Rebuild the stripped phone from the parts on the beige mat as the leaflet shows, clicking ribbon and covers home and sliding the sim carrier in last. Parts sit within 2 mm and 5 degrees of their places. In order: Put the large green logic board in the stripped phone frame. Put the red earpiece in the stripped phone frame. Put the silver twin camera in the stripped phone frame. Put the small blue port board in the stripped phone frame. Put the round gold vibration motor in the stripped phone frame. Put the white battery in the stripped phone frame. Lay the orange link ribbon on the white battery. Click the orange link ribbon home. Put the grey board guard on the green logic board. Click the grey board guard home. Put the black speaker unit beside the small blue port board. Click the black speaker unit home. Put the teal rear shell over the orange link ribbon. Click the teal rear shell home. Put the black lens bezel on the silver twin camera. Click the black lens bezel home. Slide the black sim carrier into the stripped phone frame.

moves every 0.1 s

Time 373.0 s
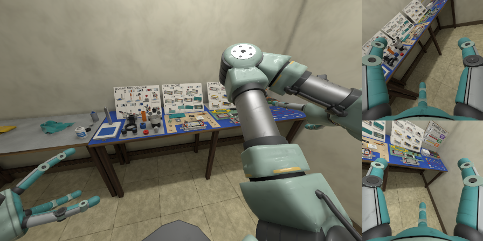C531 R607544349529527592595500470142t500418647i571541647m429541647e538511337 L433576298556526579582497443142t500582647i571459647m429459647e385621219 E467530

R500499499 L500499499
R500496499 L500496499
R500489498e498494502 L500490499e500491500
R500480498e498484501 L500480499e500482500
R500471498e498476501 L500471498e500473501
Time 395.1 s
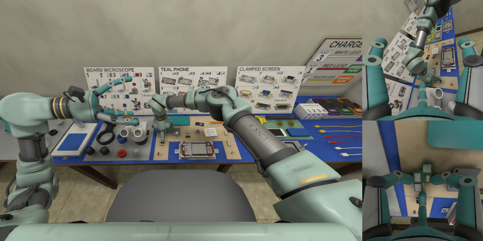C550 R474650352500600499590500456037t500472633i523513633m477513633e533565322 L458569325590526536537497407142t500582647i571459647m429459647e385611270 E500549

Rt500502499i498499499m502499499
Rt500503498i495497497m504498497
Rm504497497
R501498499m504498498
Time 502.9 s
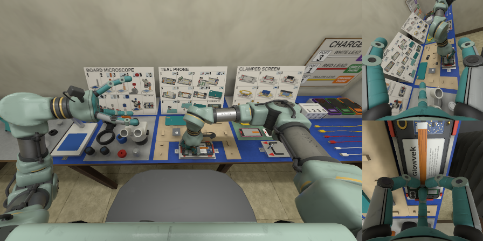C550 R513644326500600500449500414011t500486632i512507632m488507633e582575318 L458569325590526536537497407142t500582647i571459647m429459647e384612270 E500549

Rt500499500i496498500m504497500
Ri501500500m504497500
Rt500501499i499499499m501500499
Rt500504498i496498497m503499496
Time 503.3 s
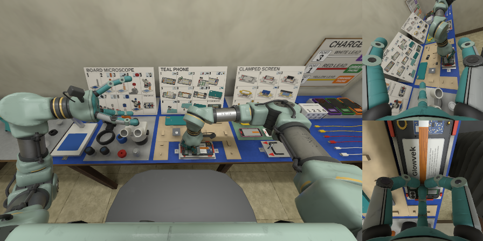C550 R513644326500600500449500414009t500486632i511507632m491505632e582575318 L458569325590526536537497407142t500582647i571459647m429459647e384612270 E500549

Rm503499497
Rt500503499i497498498m502499498
Ri496497498
Rt500504498i495497497m503498498
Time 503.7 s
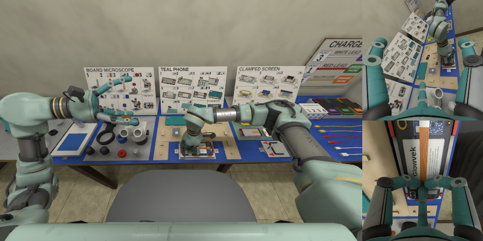C550 R513644326500600500449500414008t500486632i511507632m491505632e582575318 L458569325590526536537497407142t500582647i571459647m429459647e384612270 E500549

Ri495496497m504498498
hold
hold
hold
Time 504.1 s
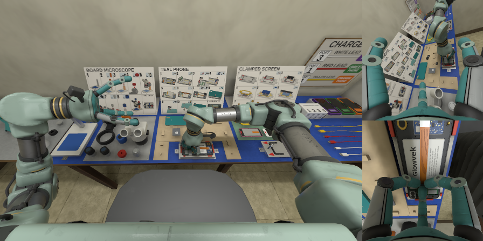C550 R513644326500600500449500414008t500487632i511507632m491505632e582575318 L458569325590526536537497407142t500582647i571459647m429459647e384612270 E500549

hold
hold
R500497499
R500495499
R498494500500499501500
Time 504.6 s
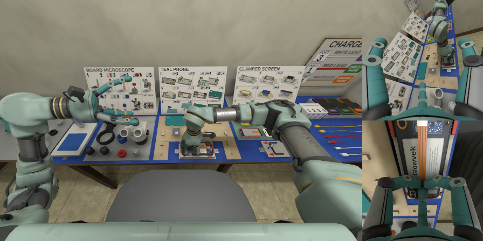C550 R513643326500600500449500414006t500488632i510506632m492505632e582575318 L458569325590526536537497407142t500582647i571459647m429459647e384612270 E500549

R497495500500499502500
Rt500503498i495497497m503498497
R499498499500499502500
hold
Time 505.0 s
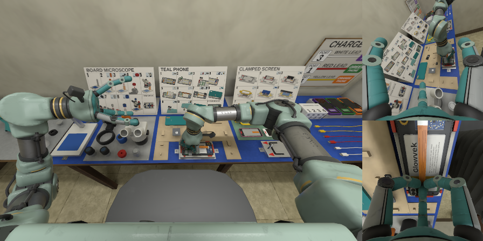C550 R512643326498600500450499414004t500488632i509506632m494504630e583575318 L458569325590526536537497407142t500582647i571459647m429459647e385611270 E500549

hold
hold
R500500499500496499500t500503499i497497498m501500500
R500501498500493499500t500502499i499498498m500500501
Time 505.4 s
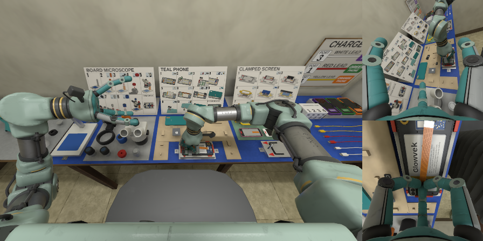C550 R512643326498600500452499413003t500488632i508506632m494503630e583575318 L458569325590526536537497407142t500582647i571459647m429459647e384611270 E500549

R500502498500492499500
R501502498500494499500t500502499i498497498
R501501499
hold
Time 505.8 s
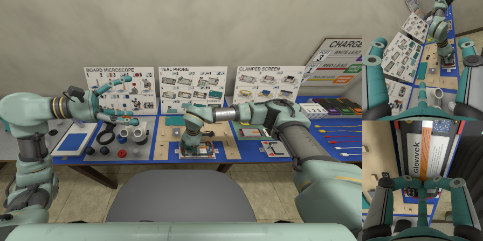C550 R512644326499600499457499410003t500488632i509506632m494503630e582575318 L458569325590526536537497407142t500582647i571459647m429459647e384611270 E500549

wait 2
Ri499498498
Rt500499500i502499500m496502501
Rt500496501i505501501m493504502
Rt500495501i506502501m492505502
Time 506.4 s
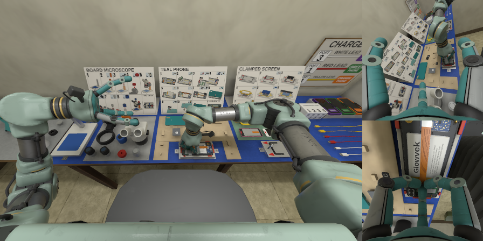C550 R512644326499600499457499410007t500487632i510506632m491505631e582575318 L458569325590526536537497407142t500582647i571459647m429459647e384611270 E500549

Rt500496501i506502501
Rt500498500
Ri501501500
Rt500499500
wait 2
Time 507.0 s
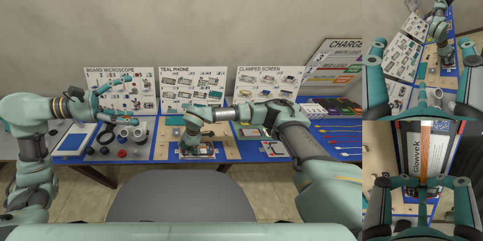C550 R512644326499600499457499410018t500483633i515509633m485508633e582575318 L458569325590526536537497407142t500582647i571459647m429459647e384611270 E500549

R501498499
R501497499
R501494499
R501491499
R501487499
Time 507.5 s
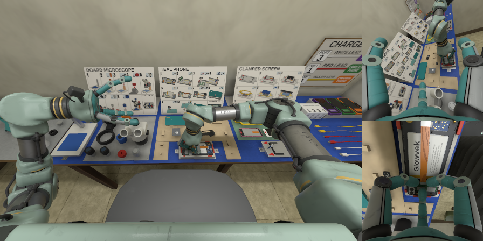C550 R512642326499600499457499410018t500483633i515509633m485508633e582574318 L458569325590526536537497407142t500582647i571459647m429459647e384612270 E500549

R501485499
R501486499
hold
hold
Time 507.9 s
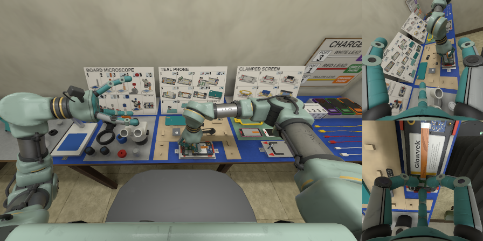C550 R512639326499600499457499410018t500483633i515509633m485508633e582571319 L458569325590526536537497407142t500582647i571459647m429459647e384611270 E500549

hold
R501498499
hold
R500500499t500496500i503502500m496502500
R497505500501504500500
R493511500501507499500m497502500
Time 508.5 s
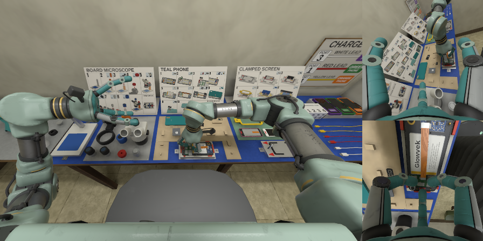C550 R512639326499600500457499410024t500480633i517510633m483510633e582571319 L458569325590526536537497407142t500582647i571459647m429459647e384611270 E500549

R493514500501507499500
R495514501
R498509502500503500500
R500504503
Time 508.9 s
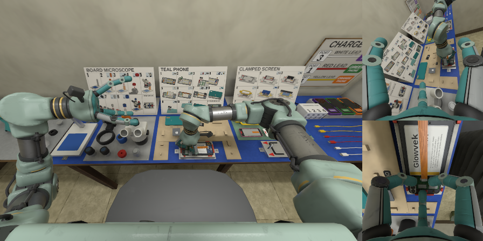C550 R510643326500600500451500413026t500479633i518511633m482511633e579575319 L458569325590526536537497407142t500582647i571459647m429459647e385612270 E500549

hold
hold
hold
hold
R501499500
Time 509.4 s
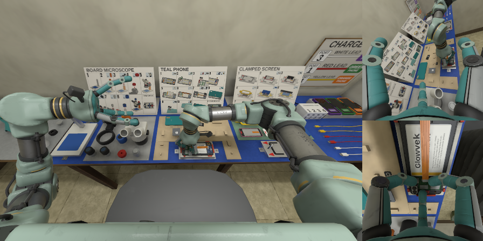C550 R510644327500600500450500413026t500479633i518511633m482511633e579575319 L458569325590526536537497407142t500582647i571459647m429459647e385611270 E500549

R501500501
hold
hold
R500499499
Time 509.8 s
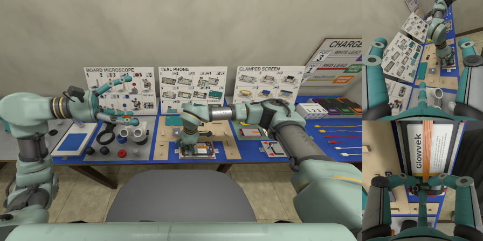C550 R510644328500600500450500413026t500479633i518511633m482511633e579575319 L458569325590526536537497407142t500582647i571459647m429459647e384611270 E500549

hold
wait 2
R501494498500499499500
R501489497
R501483496
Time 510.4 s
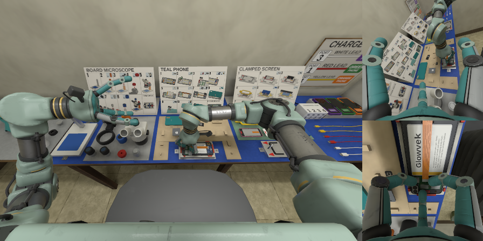C550 R509643327500600500451500413026t500479633i518511633m482511632e578574319 L458569325590526536537497407142t500582647i571459647m429459647e384612270 E500549

R501481497
R501485498
hold
hold
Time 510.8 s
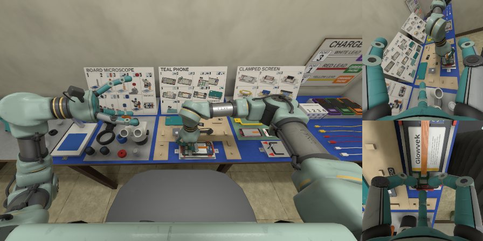C550 R510638327501600500451500413026t500479633i518511633m482511633e579571320 L458569325590526536537497407142t500582647i571459647m429459647e385611270 E500549

hold
hold
R510501498500493500500t500505500i496497500m503498500
R521503498500486500500t500506500m504497500
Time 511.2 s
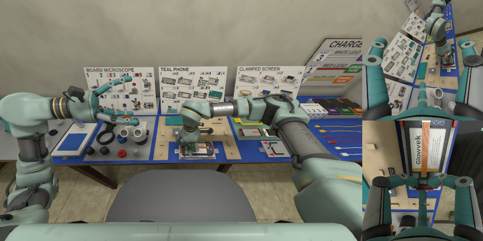C550 R511638327501600500454500411022t500482633i516510633m483510633e579571320 L458569325590526536537497407142t500582647i571459647m429459647e385611270 E500549

R534506498500477500500i495497500m504497500
R540507497500473501500t500504500i495497500m504498500
R534507497500477501500t500504500i495497500m505498500
R523507498500484500500t500504500i495497500m505498500
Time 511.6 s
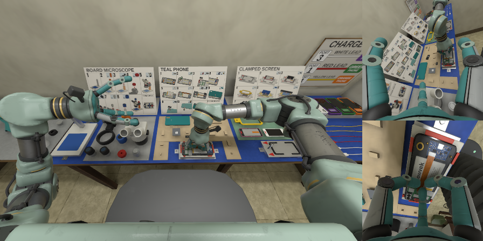C550 R521641326500600500479500402009t500487633i510506633m488507633e589569316 L458569325590526536537497407142t500582647i571459647m429459647e384611270 E500549

R512505499t500504500i495497500m504497500
R505505499500496500500t500504500i495497500m504497500
R502505499t500505500i495497499m504497500
R501506499t500505500m505498500
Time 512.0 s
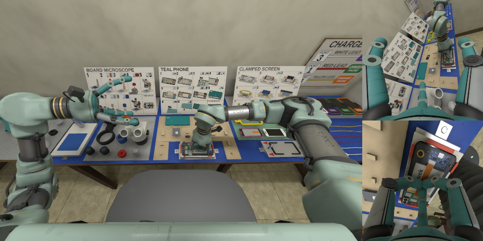C550 R523643326500600500484500401000t500492633i506504634m492504633e591570315 L458569325590526536537497407142t500582647i571459647m429459647e385612270 E500549

R501508499500500500500t500502498i496498497m504498497
R501509499t500503498i495497497m504498497
R501512499
R501514499
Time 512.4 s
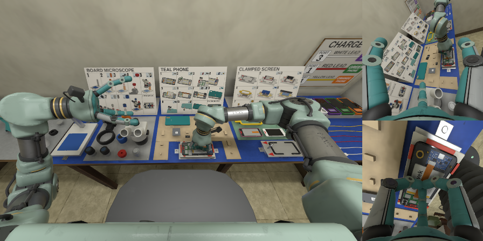C549 R523644327500600500484500401000t500493632i506504633m492504632e591571316 L458569325590526536537497407142t500582647i571459647m429459647e384612271 E500549

R501514500t500510493i484491488m515492489
R501515500t500518486i475486476m524487477
R501515500t500522481i471484467m528484469
R501513499t500520483i472483470
R501509499m526484471
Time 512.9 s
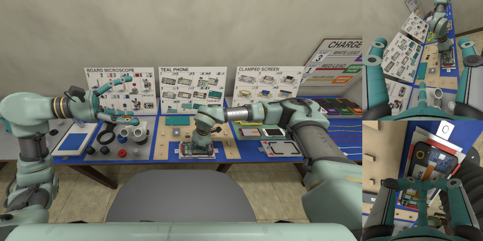C549 R523645327500600500484500401000t500495630i505504631m494504631e591571316 L458569326590525536537497407142t500582647i571459647m429459647e385612272 E500549

R501504499
R501498499i472483469
R501493499t500520482
R501488499m526485470
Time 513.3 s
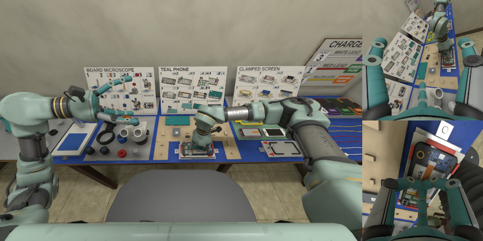C550 R524644326500600500484500401000t500494632i505503632m494503632e591570315 L458569325590526536537497407142t500582647i571459647m429459647e385611271 E500549

R500484499i472484467m527485469
R500483498t500521481
R500484498
hold
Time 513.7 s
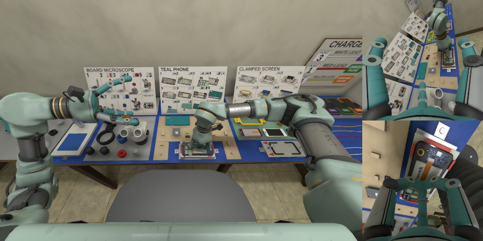C550 R523639326500600500484500401000t500494632i505503632m494503632e592568316 L458569325590526536537497407142t500582647i571459647m429459647e384611271 E500549

R501494499
Rt500519482i474485469m525486470
Rt500516486i477487476m521488477
Rt500512489i481490481m517490482
Rt500508493i486493487m512492488
R499496501503500504500t500504495i489496490m508494491
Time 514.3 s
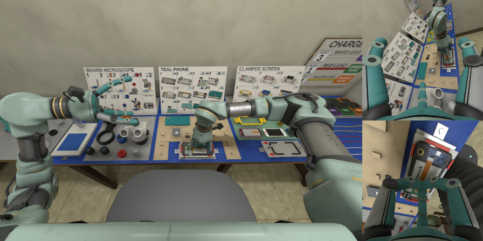C550 R523638326500600500484500401000t500493631i505503632m494503632e592567316 L458569325590526536537497407142t500582647i571459647m429459647e384611270 E500549

R496493504507500512500t500491501i504505500m494502500
R493490507512499521500t500474506i523515506m477512506
R491490509517498529500t500471506i529518507m472516507
R488491513520497533500t500479503
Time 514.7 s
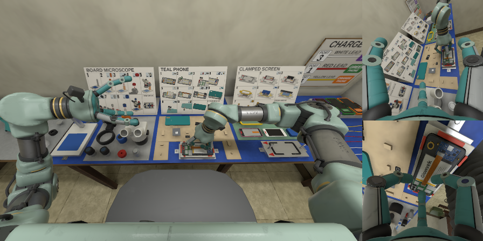C550 R520636329478597513484509402047t500467637i526517638m472514637e600571310 L458569325590526536537497407142t500582647i571459647m429459647e384611270 E500549

R484492516521496536500t500491501i512506502m489507502
R478494523520495534500t500498501m497503501e530538463
R469497530518494531500i501500500e513536475
R462501537511493518500t500501500i499499500m501500500
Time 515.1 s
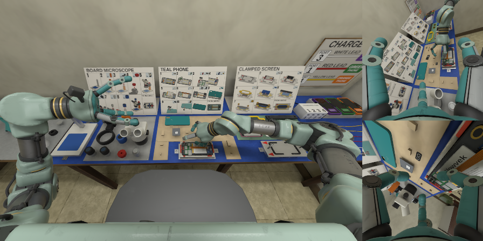C550 R511634338444578529484524404060t500463638i533520639m466519639e611583299 L458569325590526536537497407142t500582647i571459647m429459647e384612271 E500549

R457505540502493499500
R458508538493493482500t500499501
R462509532488494470500t500499501
R469511525485495464500t500500501i499499500m501500500
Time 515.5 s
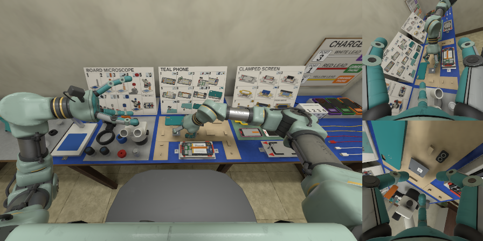C550 R499638349457588519495519402059t500462638i532519639m467518639e594580311 L458569325590526536537497407142t500582647i571459647m429459647e384611270 E500549

R475513520484496461500
R480514516485498464500
R485515512488499470500
R490513508492500479500
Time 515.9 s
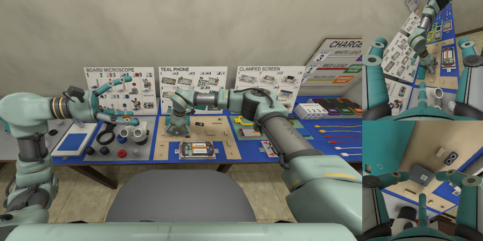C550 R494643354493600503502503400058t500463639i532519639m467518639e563568323 L458569325590526536537497407142t500582647i571459647m429459647e385611270 E500549

R496508503495500488500
hold
hold
hold
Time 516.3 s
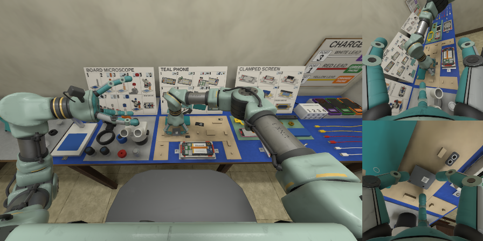C550 R493645355500600500502500400058t500463639i532519639m467518639e554567324 L458569325590526536537497407142t500582647i571459647m429459647e385611270 E500549

hold
R501504500501500500500
R501508500
R501511499
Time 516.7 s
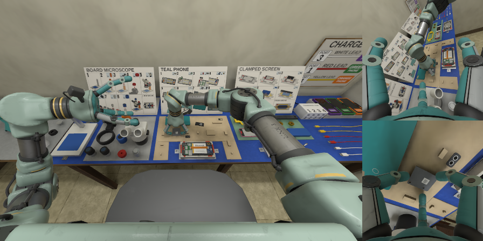C550 R493647355500600500502500400058t500463639i532519639m467518639e554568324 L458569325590525536537497407142t500582647i571459647m429459647e385611270 E500549

R501510499
R501507499
hold
hold
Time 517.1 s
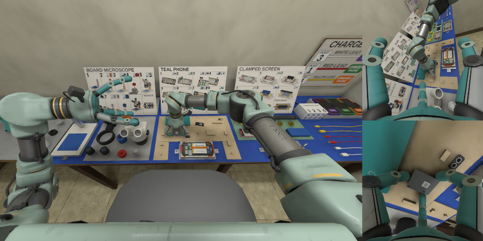C550 R493649355500600500502500400058t500463639i532519639m467518639e553570323 L458569325590526536537497407142t500582647i571459647m429459647e385611270 E500549

hold
hold
Rt500504496i496497494m505498494
R501498498t500505494
R501498498500501500500i497498495m504498495
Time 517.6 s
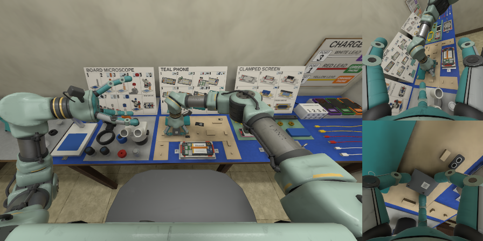C550 R493649355500600500502500400051t500467634i530516634m470517634e553570323 L458569325590526536537497407142t500582647i571459647m429459647e385611270 E500549

R501498498i501501502m499501502
Rt500501499
Rt500502500
Rt500503500
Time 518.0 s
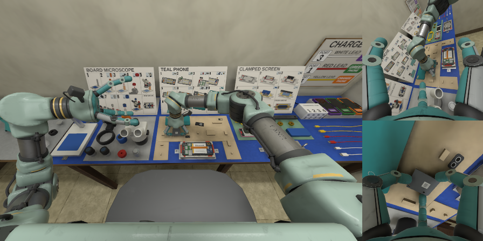C550 R493649355500600500501500400052t500469633i531517637m469518636e553570323 L458569325590526536537497407142t500582647i571459647m429459647e385611270 E500549

Rt500503500
hold
R501497498500500501500
R502488497501500503500
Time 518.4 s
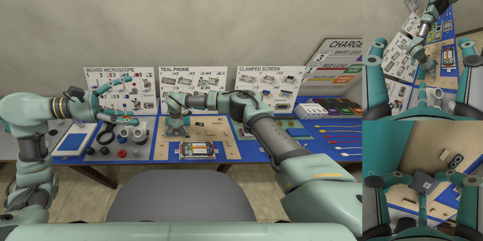C550 R493649355500600500501500400050t500471633i531517637m469518636e553570323 L458569325590526536537497407142t500582647i571459647m429459647e385611270 E500549

R503478495503500507500
R507472491508500517500
R510470485512500528500t500497501i497498499m504498499
R514471480515500537500t500499500i495498496m505497496
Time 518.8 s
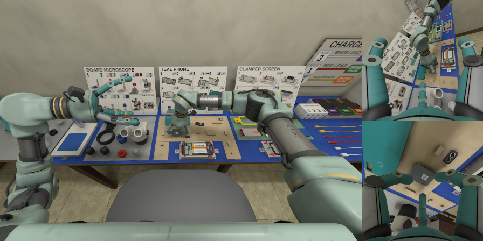C550 R494641352481598509501509400049t500470633i529517636m471517636e567569323 L458569325590525536537497407142t500582647i571459647m429459647e385611270 E500549

R516474474517500542500t500501500i496498496
R519477465517500541500i497499498m503498498
R522480455515500536500i497498499m504498499
R523485449506500517500i495497500m505497500
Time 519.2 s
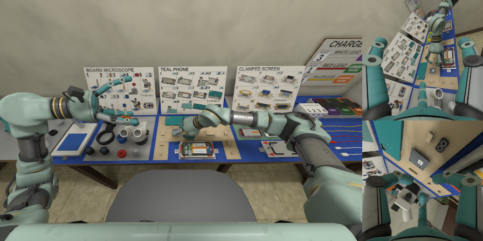C550 R499634342443578525493526404041t500472633i525514633m476514633e597582309 L458569325590526536537497407142t500582647i571459647m429459647e384612270 E500549

R521492448496500494500t500501500
R516499456488500475500t500506500i495497500m504497500e482468522
R511506465484500463500i495497500m505497500e454453541
R509511474482500458500i495497500e435453545
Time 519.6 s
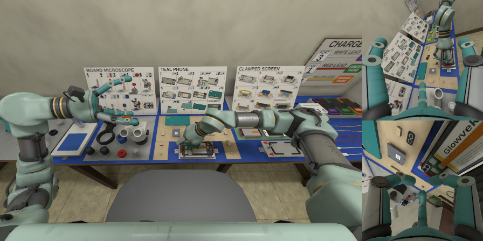C550 R504634328462591515497516401028t500477633i519511633m481511633e598577310 L458569325590526536537497407142t500582647i571459647m429459647e384611271 E500549

R508515479482500457500t500503500i495497500m505498500e425459541
R506517485486500465500t500503500i495497500m505498500
R504517490491500477500t500504500i495497500m505497500
R503512494496500488500t500504500i495497500m504497500
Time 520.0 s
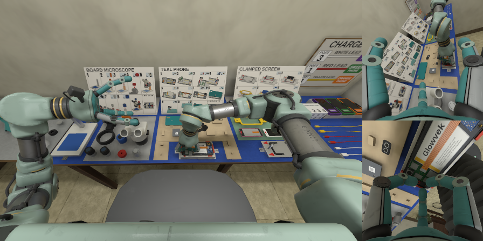C550 R507641323497600501500501400017t500481633i513508633m487508633e579567320 L458569325590525536537497407142t500582647i571459647m429459647e385612270 E500549

R503507497t500505500i495497500m505497500
Rt500505500i495497500m505497500
Rt500505500i495497500m505497500
Rt500505499i495497499m505497499
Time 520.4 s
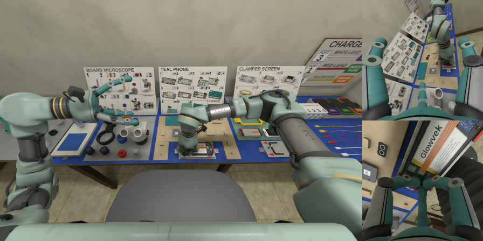C550 R507642323500600500500500400004t500487633i507504633m492504633e576567321 L458569325590526536537497407142t500582647i571459647m429459647e384611270 E500549

Rt500505499i495497499m505497499
R500495500501500503500t500494500i509505500m491505500
R500488502503500508500t500484501i517510499m484510499
R499483506507500517500t500478503i523514503m478514503
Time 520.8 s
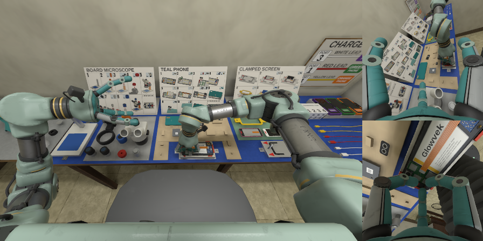C550 R507640323495600502500502400025t500478633i517509633m483510633e578567321 L458569325590525536537497407142t500582647i571459647m429459647e385612270 E500549

R498482510511500526500t500482505i519511506m482511506
R497484513513500534500i511507505
R496486517515500538500
R493489523515500538500
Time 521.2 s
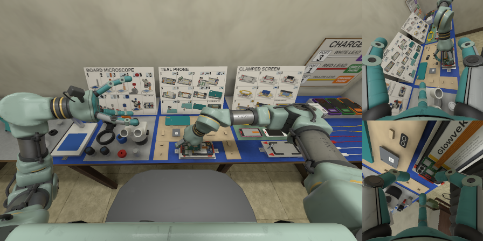C550 R504635328461591516497516401056t500464638i531518639m469518638e594575313 L458569325590526536537497407142t500582647i571459647m429459647e384612270 E500549

R489491532515500536500
R484496539511500525500
R481502545503501505500t500499500e480503511
R478506544495501485500e449476538
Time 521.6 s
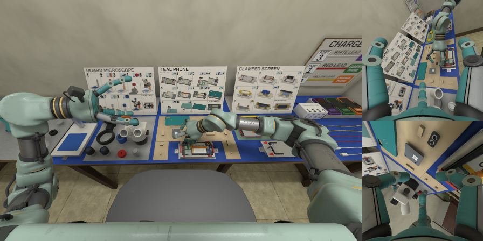C550 R498635341442578524493524403057t500464638i532518639m468518639e601585305 L458569325590526536537497407142t500582647i571459647m429459647e384612271 E500549

R479509538489500471500e427459550
R482512529486500464500e414453548
R486514522485500461500
R489515517486501463500
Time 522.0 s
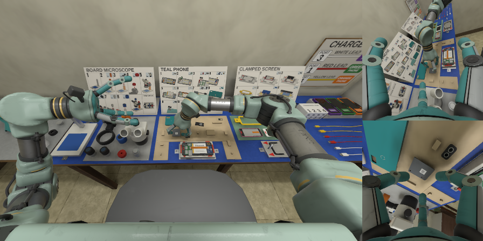C550 R494640351475596510500510400057t500463638i532518639m468518639e578572320 L458569325590526536537497407142t500582647i571459647m429459647e385611270 E500549

R492517513488501469500
R495514509491501478500
R498509504495500487500
hold
